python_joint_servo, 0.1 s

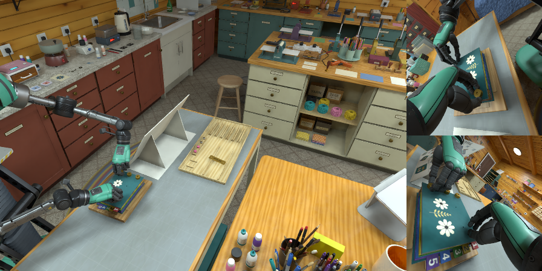R joints 28 14 -49 86 23 -31 5, 518 74 82, 32 28 -91, 66 62 42, 3, tips 16 38 124, 23 56 126, 6 56 126, -10 40 66, -21 39 60. L joints 34 43 -34 77 86 -78 -75, 471 235 79, 0 1 -100, -8 100 1, 14, tips 15 -30 124, 24 -62 125, 6 -57 125, -9 -41 57, -22 -41 52. Torso joints 351. Base. Camera 988 -568 977, -12 78 -61, 99 17 1
right.servo_j([0.481, 0.251, -0.863, 1.495, 0.393, -0.544, 0.096])
right.gripper.move(0.003)
right.move_thumb(0.016, 0.038, 0.124)
right.move_index(0.023, 0.056, 0.126)
right.move_middle(0.006, 0.056, 0.126)
right.move_ring(-0.010, 0.040, 0.066)
right.move_little(-0.021, 0.039, 0.060)
left.servo_j([0.585, 0.743, -0.585, 1.348, 1.500, -1.359, -1.317])
left.gripper.move(0.014)
left.move_thumb(0.015, -0.030, 0.124)
left.move_index(0.024, -0.062, 0.125)
left.move_middle(0.006, -0.057, 0.125)
left.move_ring(-0.009, -0.041, 0.057)
left.move_little(-0.022, -0.041, 0.052)
torso.move(0.351)
base.move(0.000, 0.000, 0.000)

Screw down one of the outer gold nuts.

right.servo_j([0.481, 0.248, -0.868, 1.474, 0.394, -0.535, 0.091])
right.gripper.move(0.016)
right.move_thumb(0.013, 0.025, 0.126)
right.move_index(0.023, 0.055, 0.125)
right.move_middle(0.006, 0.055, 0.126)
right.move_ring(-0.010, 0.041, 0.066)
left.servo_j([0.419, 0.832, -0.518, 1.563, 1.359, -1.098, -0.844])
left.gripper.move(0.018)
left.move_thumb(0.015, -0.028, 0.124)
left.move_index(0.024, -0.064, 0.125)
left.move_middle(0.006, -0.059, 0.125)
left.move_ring(-0.009, -0.040, 0.057)
left.move_little(-0.021, -0.041, 0.052)
